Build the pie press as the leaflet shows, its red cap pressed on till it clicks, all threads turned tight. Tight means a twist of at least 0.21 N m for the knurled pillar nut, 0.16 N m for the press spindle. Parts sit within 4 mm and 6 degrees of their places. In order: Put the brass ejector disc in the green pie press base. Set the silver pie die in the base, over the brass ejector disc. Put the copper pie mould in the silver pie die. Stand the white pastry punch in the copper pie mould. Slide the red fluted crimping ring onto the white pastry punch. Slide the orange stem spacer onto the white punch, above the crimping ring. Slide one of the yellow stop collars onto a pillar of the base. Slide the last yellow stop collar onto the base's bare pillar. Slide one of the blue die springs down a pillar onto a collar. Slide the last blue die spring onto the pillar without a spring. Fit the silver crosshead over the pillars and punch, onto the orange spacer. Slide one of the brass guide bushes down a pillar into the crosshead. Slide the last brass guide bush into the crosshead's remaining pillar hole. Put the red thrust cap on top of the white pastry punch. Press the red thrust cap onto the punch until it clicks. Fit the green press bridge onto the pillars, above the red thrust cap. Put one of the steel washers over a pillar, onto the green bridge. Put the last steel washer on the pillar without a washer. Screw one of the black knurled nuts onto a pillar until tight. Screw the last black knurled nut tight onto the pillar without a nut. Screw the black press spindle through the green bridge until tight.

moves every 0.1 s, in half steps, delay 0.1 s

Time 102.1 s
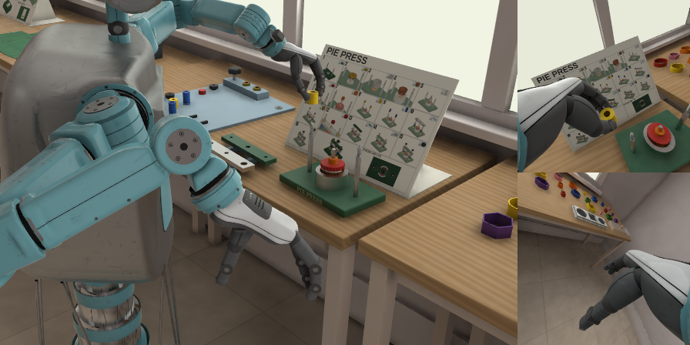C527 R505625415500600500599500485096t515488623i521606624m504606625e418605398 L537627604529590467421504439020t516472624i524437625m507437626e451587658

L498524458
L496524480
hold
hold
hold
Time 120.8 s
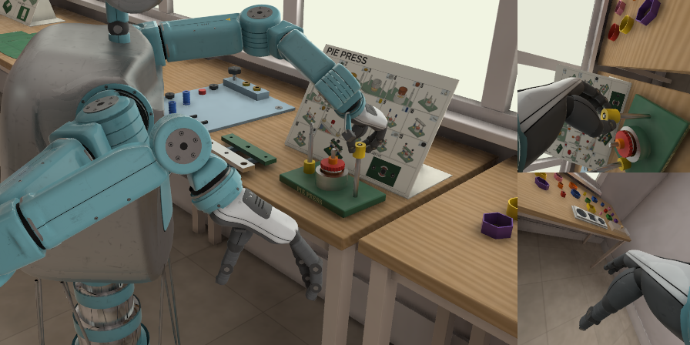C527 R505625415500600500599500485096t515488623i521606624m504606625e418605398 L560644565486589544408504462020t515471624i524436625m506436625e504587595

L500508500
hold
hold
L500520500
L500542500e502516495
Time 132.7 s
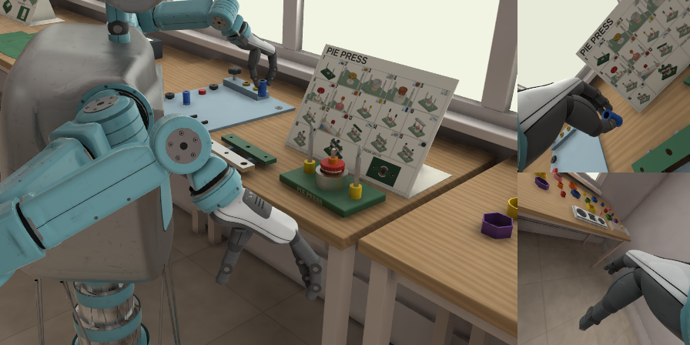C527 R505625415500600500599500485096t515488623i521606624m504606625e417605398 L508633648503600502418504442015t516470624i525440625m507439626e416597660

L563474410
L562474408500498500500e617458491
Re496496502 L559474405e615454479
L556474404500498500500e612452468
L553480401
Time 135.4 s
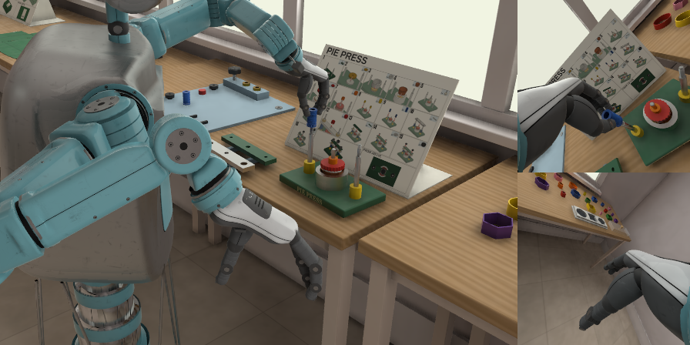C527 R505625415500600500599500485096t515488623i521606624m504606625e417604398 L536634598503600502420504440015t516470624i525440625m507439626e476582644

L500510500
L500510500
L500512500
L500512500
L500512500
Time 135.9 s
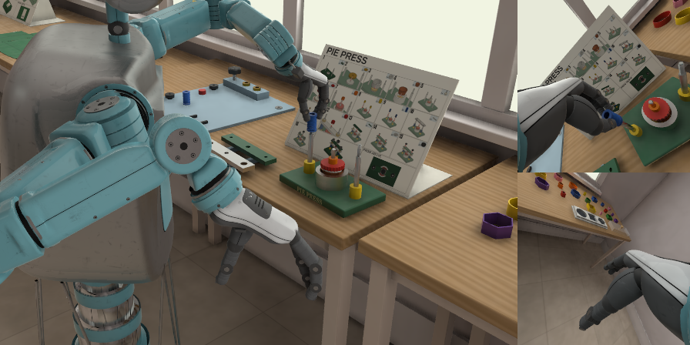C527 R505625415500600500599500485096t515488623i521606624m504606625e417604398 L536637598503600502420504440015t516470625i525440626m507439626e476584644

L500512500
L500512500
L500512500
hold
hold
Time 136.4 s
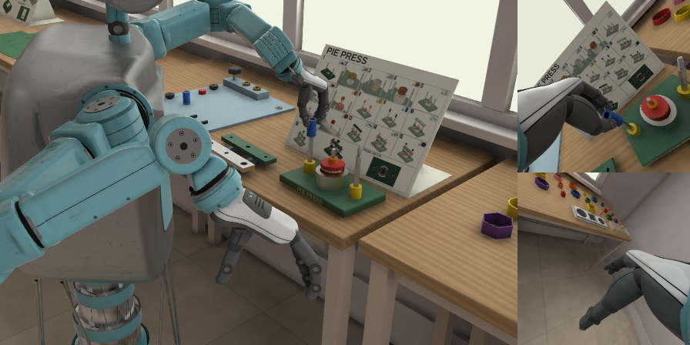C527 R505625415500600500599500485096t515488623i521606624m504606625e417604398 L536640598503600502420504440015t516470625i525440626m507439626e476586644

hold
L500520500502500499500
L500542500
L500558500
L501562502
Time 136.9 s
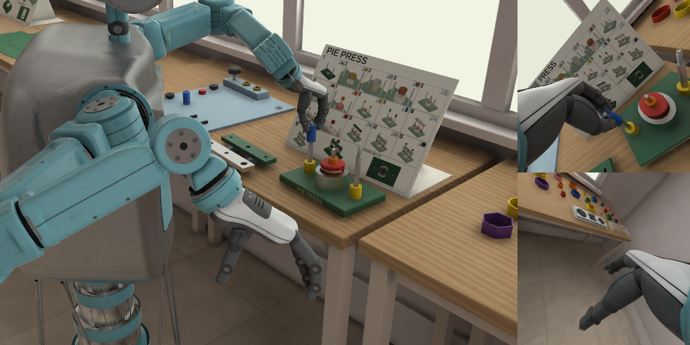C527 R505625415500600500599500485096t515488623i521606624m504606625e417604398 L536645598503600503420505440015t516470625i525440626m507439626e477588644

L498556501e507522495
L498546501
L500526500
hold
hold
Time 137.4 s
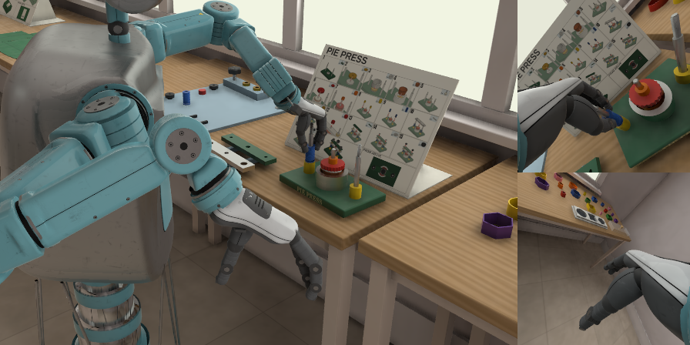C527 R505625415500600500599500485096t515488623i521606624m504606625e417604398 L536658598503600503420505440015t516470625i525440626m507439626e478594644

hold
Lt500493498i499503499m500504498
Lt500499500i500501500m500501500
Lt500501500i500499500m500499500
Lt500501500i500498500m500498500
Lt500502500i500497500m500497500
Lt500502500i500497500m500497500
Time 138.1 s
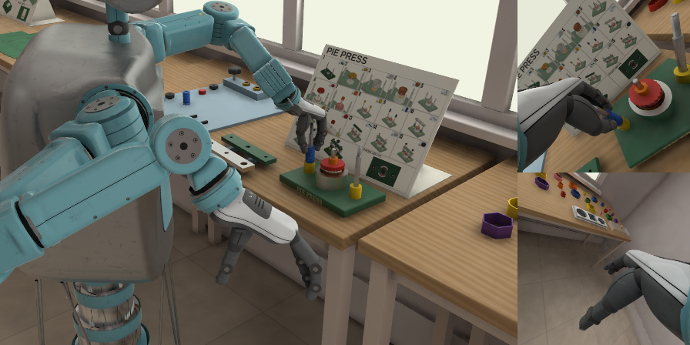C527 R505625415500600500599500485096t515488623i521606624m504606625e417604398 L536658598504600503420505440019t516472625i525438626m507437626e478594644

Lt500507500i500491500m500492500
Lt500508499i499489499m500490499
Lt499506499
Li499495500
hold
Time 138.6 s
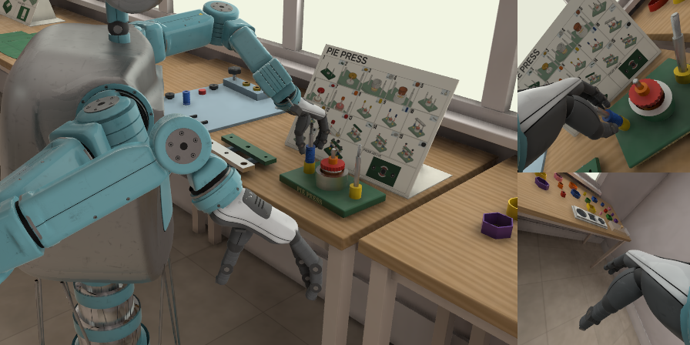C527 R505625415500600500599500485096t515488623i521606624m504606625e417604398 L536658598504600503420505440038t516480624i524427625m507427625e478594644

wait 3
L500498500
L500496500
L500484500
L500468500
L499444498
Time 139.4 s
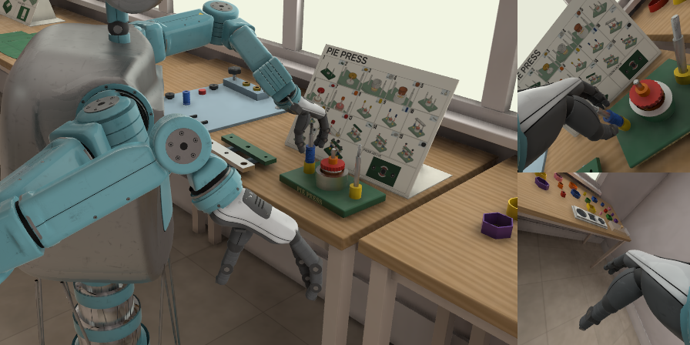C527 R505625415500600500599500485096t515488623i521606624m504606625e417604398 L536655598504600503420505440039t515480624i524426626m507426625e478592644

L499416498
L499404507e486452503
L495408519e476452510
L490424539
L482444561
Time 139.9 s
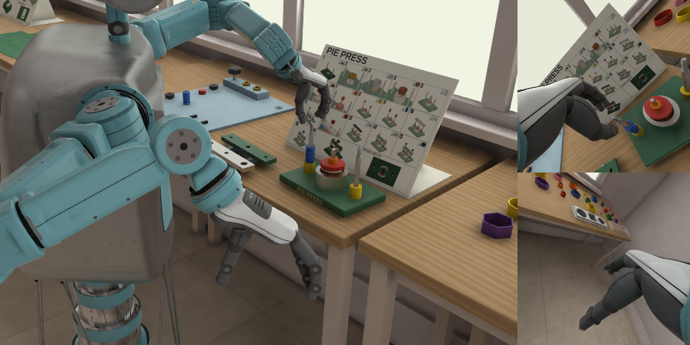C527 R505625415500600500599500485096t515488623i521606624m504606625e417605398 L535636600504600503420505440039t515480624i524426626m507426625e474583645

L475468581500498500500
L468488597
L464502603
L461512602
L459520601501498502500
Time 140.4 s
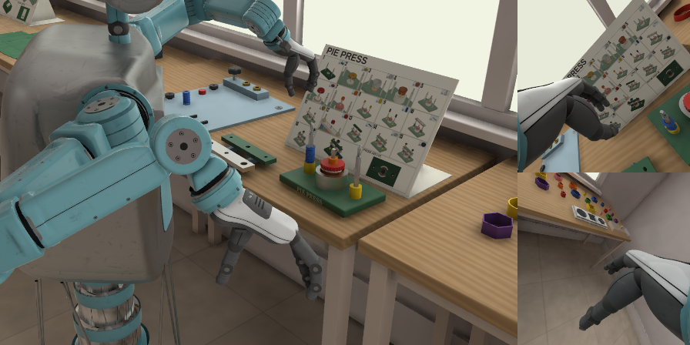C527 R505625415500600500599500485096t515488623i521606624m504606625e417605398 L527628624504600503421505439039t515480624i524426626m507426625e449587658

L456520600
L454520599500498500500
L451520597
L447520597
L445520593500498500500
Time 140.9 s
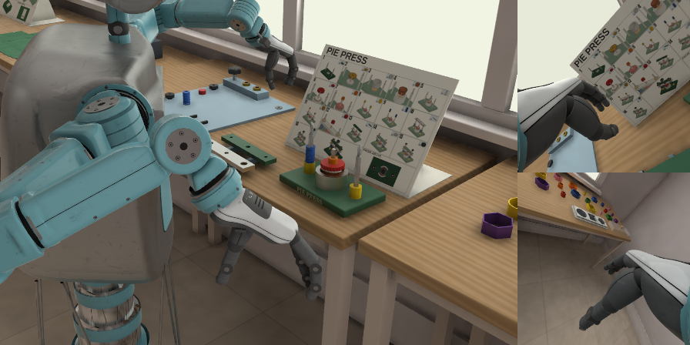C527 R505625415500600500599500485096t515488623i521606624m504606625e417605398 L517633648503600503421504438039t515480624i524426626m507426625e429594661

L442520592e421526487
Re501506497 L440520591e427528484
L439518589500498500500e432526480
L436518586
L431522586
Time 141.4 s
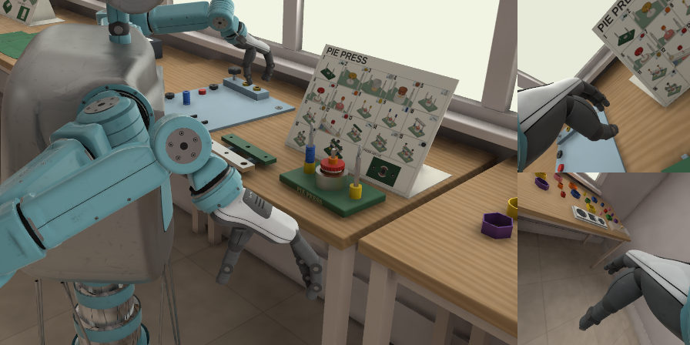C527 R505625415500600500599500485096t515488623i521606624m504606625e417605398 L500639675503600503422504437039t515480624i524426626m507426625e405601657

L431520584
L429518581500498500500e457516479
L426520579e461516479
L424520578e469512482
L421520577501498502500e474514483
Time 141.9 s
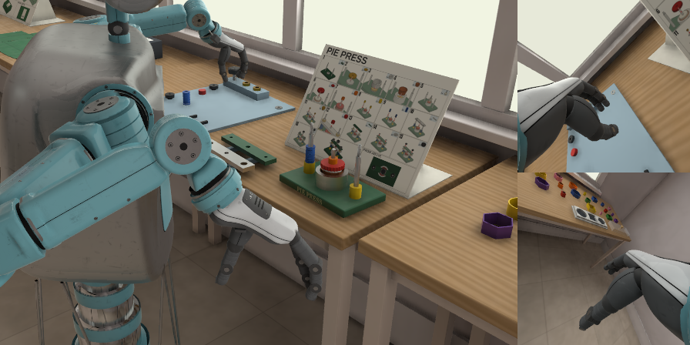C527 R505625415500600500599500485096t515488623i521606624m504606625e417605398 L483644694503600502423504437039t515480624i524426626m507426625e395604652

L418520574
L418520570
L417522568502498499500
L417526566
L421534560
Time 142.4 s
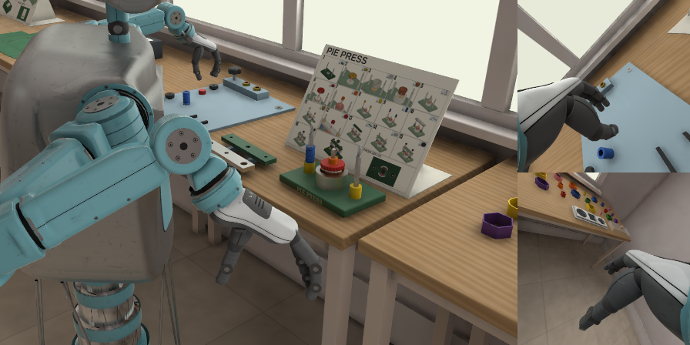C527 R505625415500600500599500485096t515488623i521606624m504606625e417605398 L460650716503600503424504435039t515480624i524426626m507426625e389608648

L429544553
L446546537e507520501
L468540522e507518501
L487528510e504512498
L496514502
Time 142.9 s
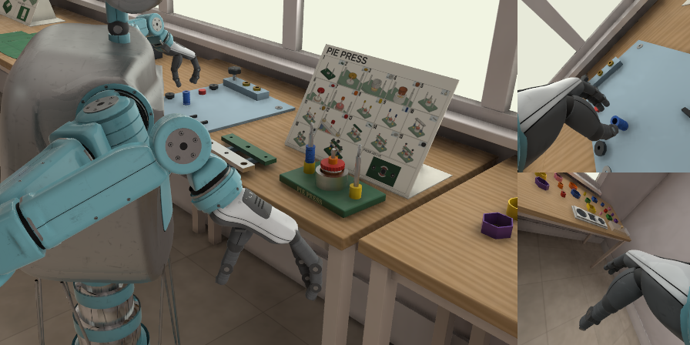C527 R505625415500600500599500485096t515488623i521606624m504606625e417605398 L446659726503600503424504435039t515480624i524426626m507426625e390611648

L500504500
hold
hold
hold
L503512501498498501500
L505526502
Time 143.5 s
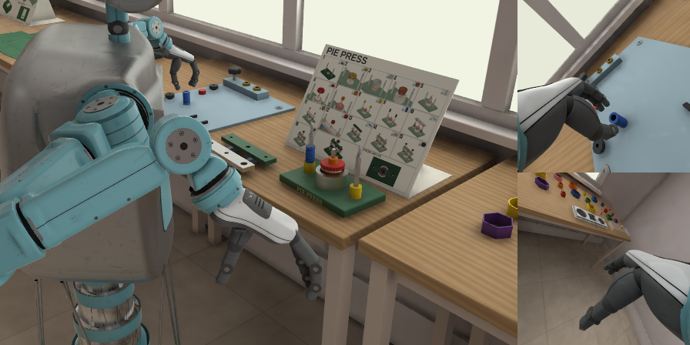C527 R505625415500600500599500485096t515488623i521606624m504606625e417605398 L445661726503600503424504435039t515480624i524426626m507426625e390612648

L505532502
L503528501
L501516502
hold
hold
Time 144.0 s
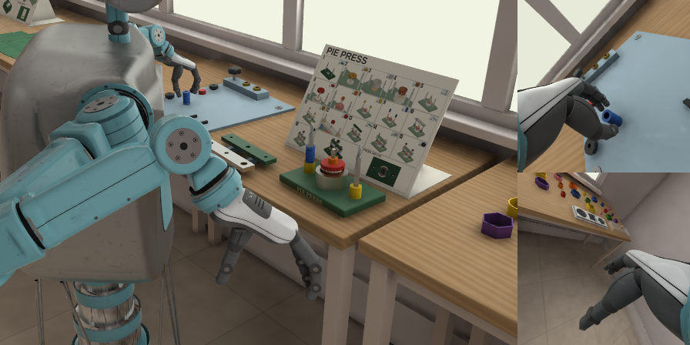C527 R505625415500600500599500485096t515488623i521606624m504606625e417605398 L446668727502600502424503435039t515480624i524426626m507426625e392613649

hold
Lt500495500i500505500m500505500
hold
Li500506500
Lt500496500i500506500m500505500
Lt500497500i500506500m500505500
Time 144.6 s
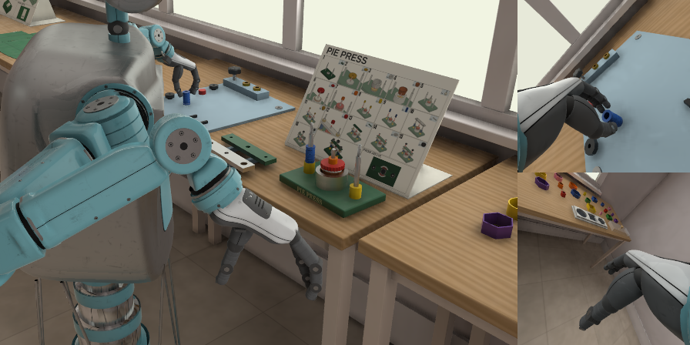C527 R505625415500600500599500485096t515488623i521606624m504606625e417605398 L446668727502600502424503435030t515476624i524431626m507431625e392613649

Lt500497500i500506500m500505500
Lt500496500i500506500m500505500
Lt500496500i500506500m500505500
Lt500496500i500506500m500505500
Lt500501500i500501499m500505500
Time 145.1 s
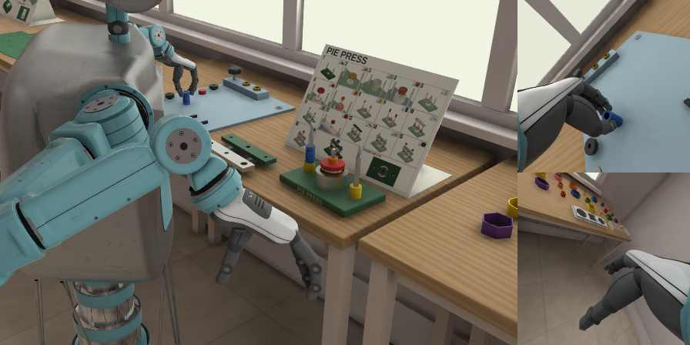C527 R505625415500600500599500485096t515488623i521606624m504606625e417605398 L446668727502600502424503435018t515472625i524440626m507439625e392613649

Lt500496499i499503499m499501499
L500502500t501490497i499505498m499502498
Lt501486496i499506498m499503498
Lt501490498m500503499
L502490499m500504499
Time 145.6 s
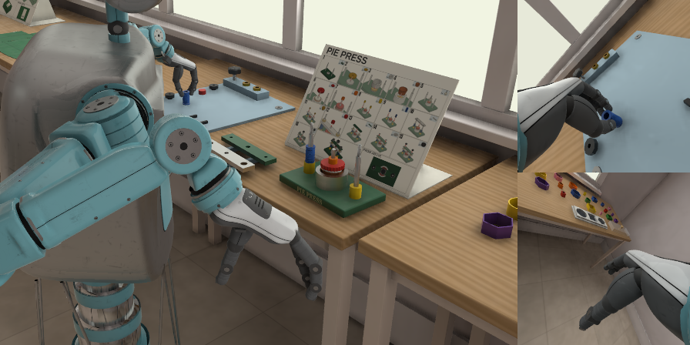C527 R505625415500600500599500485096t515488623i521606624m504606625e417605398 L446668727502600502424503435016t515470624i524441625m506439625e392613649

L503472497t501491498
L515454483
L534446462t501490497m500504498
L555448443500502500500t501489497i499506498m500505498e481488490
L566456428t501487497i499507498
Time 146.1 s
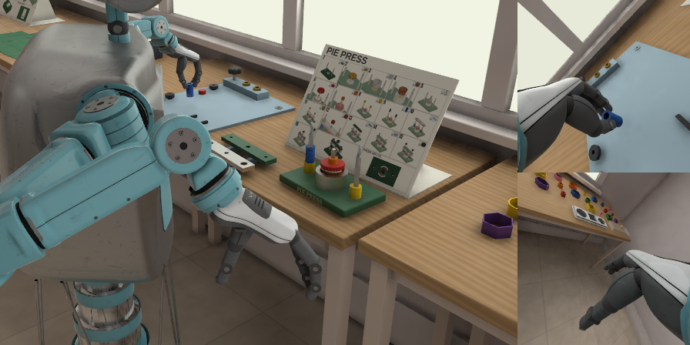C527 R505625415500600500599500485096t515488623i521606624m504606625e417605398 L453657720502600502424503435016t515471624i524441625m506440625e388609648

L572466421
L575472418
L576476415e507492506
L576476415497502499500e513494510
L574476416e519492514
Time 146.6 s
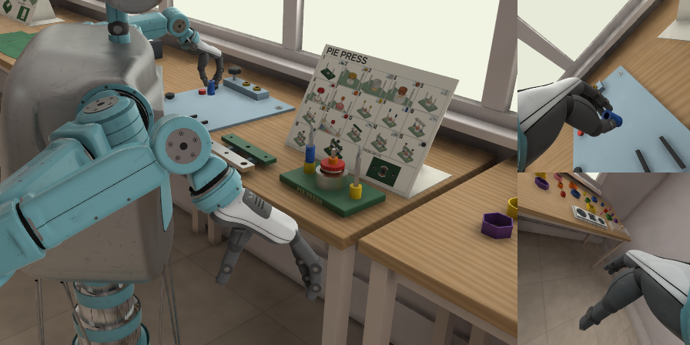C527 R505625415500600500599500485096t515488623i521606624m504606625e418605398 L470650700502600503424503435015t515470624i525441626m506439625e387607647

L573478414e526494517
L572480412500502500500
L571478413
L569478414
L571478413
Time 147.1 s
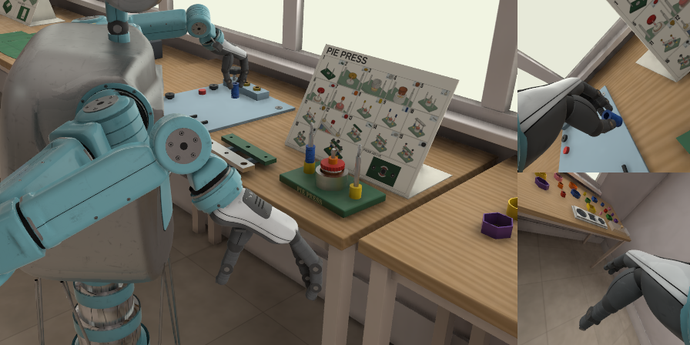C527 R505625415500600500599500485096t515488623i521606624m504606625e417605398 L491644675502600503423504436015t515470624i525441626m506439625e398603654

L570478411498502501500
L567478410
L565478411
L566478408499502498500
L566478408
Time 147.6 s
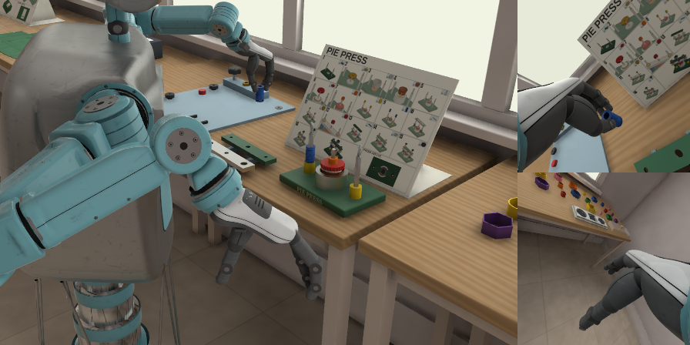C527 R505625415500600500599500485096t515488623i521606624m504606625e417605398 L508638651503600502422503437015t515470624i525441626m506439625e419596661

L565478409
L562478408500502500500e613464497
L561478406e614460488
L561476406e614458478
L561478406
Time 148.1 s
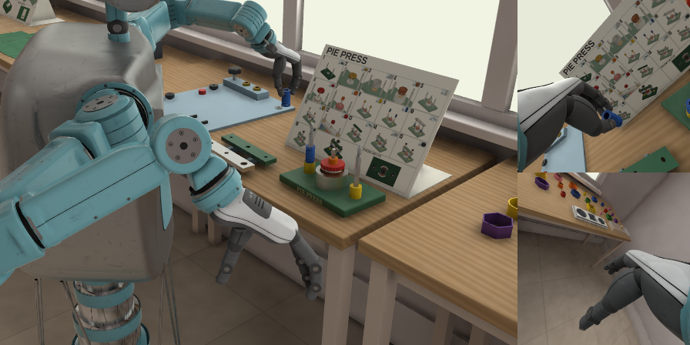C527 R505625415500600500599500485096t515488623i521606624m504606625e417605398 L523633629503600502421504438015t515470624i525441626m506439625e442589660

L561476406500502500500
L559478405
L559478405
L558478403499502498500e587470432
L558478403e584472425
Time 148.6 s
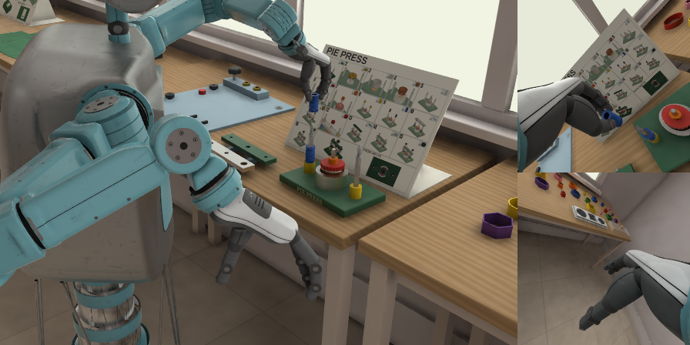C527 R505625415500600500599500485096t515488623i521606624m504606625e417605398 L540626601503600502421503439015t515470624i525441626m506439625e475579644

L555476402500502500500e577474419
L553480403e571480415
L555482400499502498500e564488414
L551494406e555494413
L545506415e545500419
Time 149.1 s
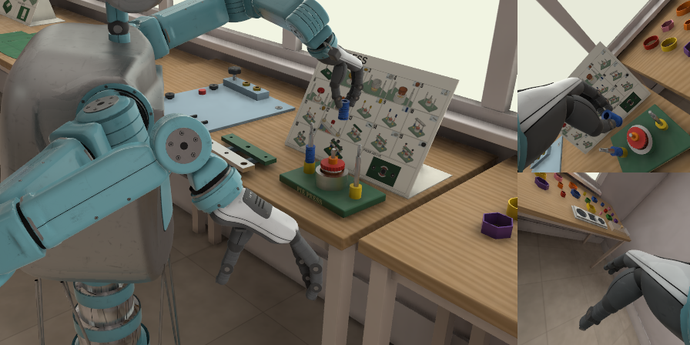C527 R505625415500600500599500485096t515488623i521606624m504606625e417605398 L554622575503600502420503440015t515470624i525441626m506439625e493575621

L535518436
L519528462
L508526484
hold
hold
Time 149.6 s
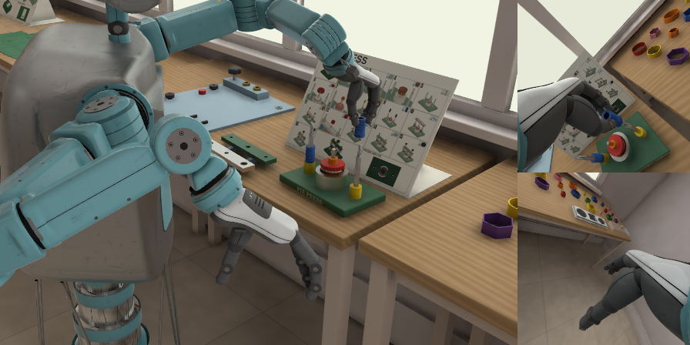C527 R505625415500600500599500485096t515488623i521606624m504606625e417605398 L559627565503600502420503440015t515470624i525441626m506439625e498577612

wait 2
L500500500
L503504501501500502500
L503510501
L503512503501500502500
L503510503501500502500
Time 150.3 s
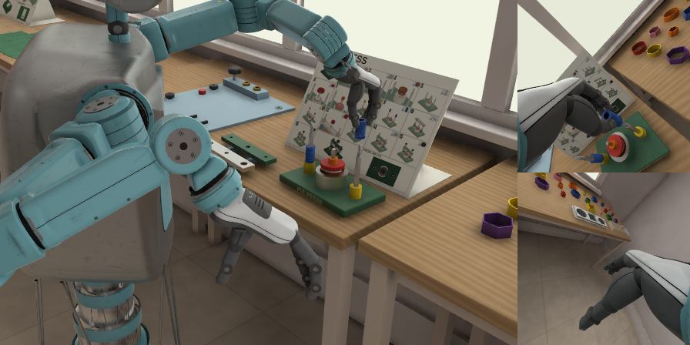C527 R505625415500600500599500485096t515488623i521606624m504606625e417605398 L560628566502600502420503440015t515470624i525441626m506439625e499578611

L503510501
L500512500
L500512500
L500512500i498508497m500506497
L500512500
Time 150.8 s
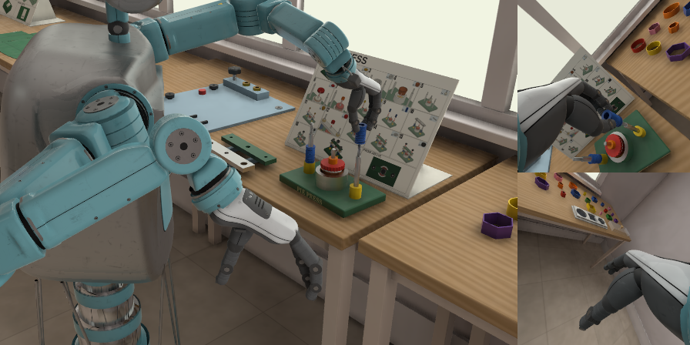C527 R505625415500600500599500485096t515488623i521606624m504606625e417605398 L560631566501600503420503440015t515470624i525441626m506439625e499580611

L500512500
L500510500
L500510500
L500512500
L500512500
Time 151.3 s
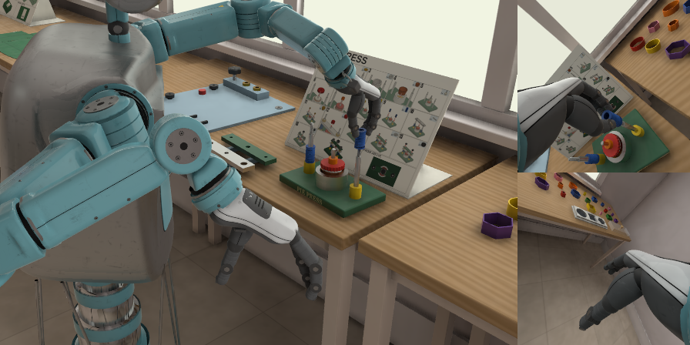C527 R505625415500600500599500485096t515488623i521606624m504606625e417605398 L560634566502600502420503440015t515470624i524441625m506440625e499581611

L500512500
L500512500
L500512500
L500510500
L500510500
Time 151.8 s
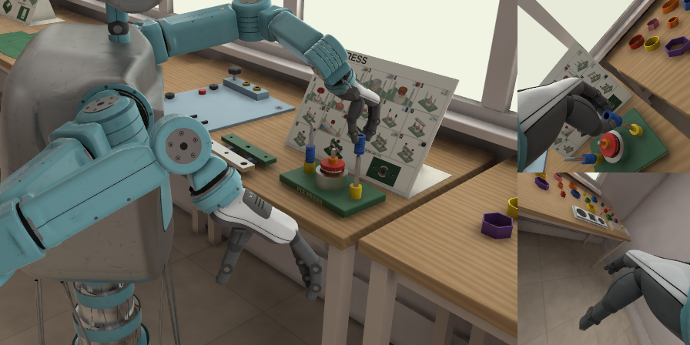C527 R505625415500600500599500485096t515488623i521606624m504606625e417605398 L560637566501600502420503440015t515470624i524441625m506440625e500583611

L500512500
L500512500
L500512500
L500508500
hold
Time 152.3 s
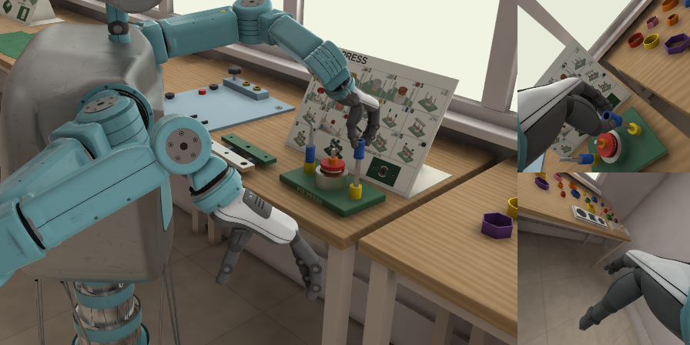C527 R505625415500600500599500485096t515488623i521606624m504606625e417605398 L560641566501600503420503440015t515470624i524441625m506440625e500585612

hold
L499520498e501502497
L499540498
L498556501
L500562500
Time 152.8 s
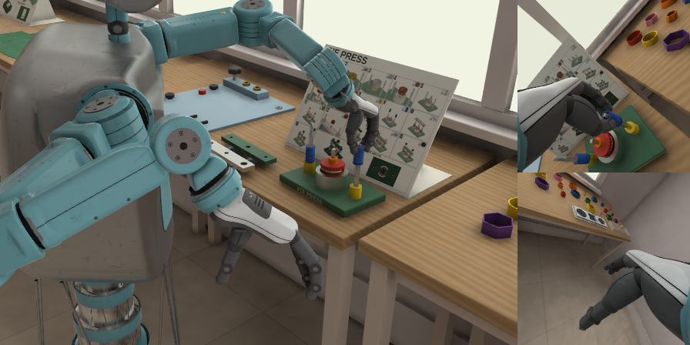C527 R505625415500600500599500485096t515488623i521606624m504606625e417605398 L560646566501600502420503440015t515470624i524441625m506440625e501588611

L500558500
L500546500
L500526500
Lt501486496i498507498m500505498
hold
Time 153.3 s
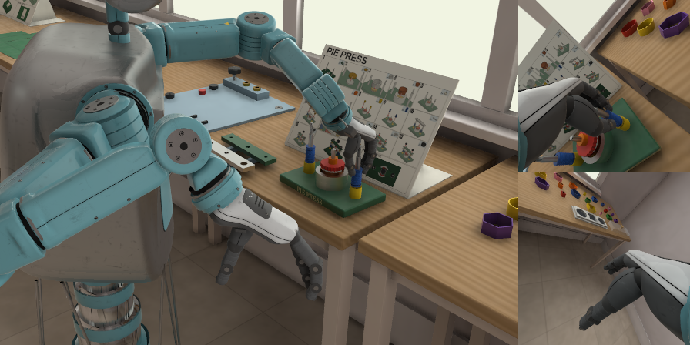C527 R505625415500600500599500485096t515488623i521606624m504606625e417605398 L560658566501600503420503440015t515470624i524441625m506440625e501593610

hold
Lt500493498i499504499m500503499
Lt500501500i500501500m500501500
Li500499500m500499500
Lt500502500m500498500
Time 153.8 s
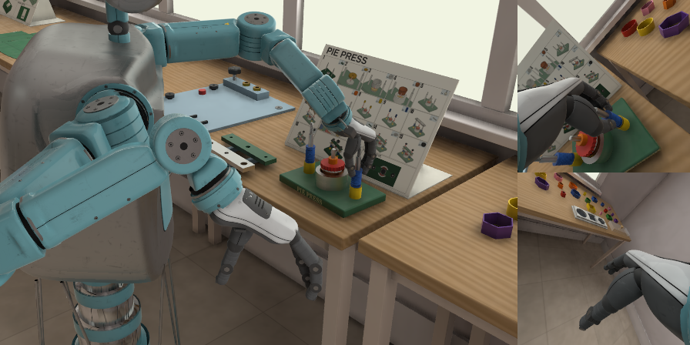C527 R505625415500600500599500485096t515488623i521606624m504606625e417605398 L560658566502600502420503440016t515471624i524441626m506439625e501593610

Lt500502500i500498500m500497500
Lt500502500i500497500m500497500
Lt500507500i500489500m500491500
Lt500512500i500484500m500487500
Lt500512500i500484500m500486500
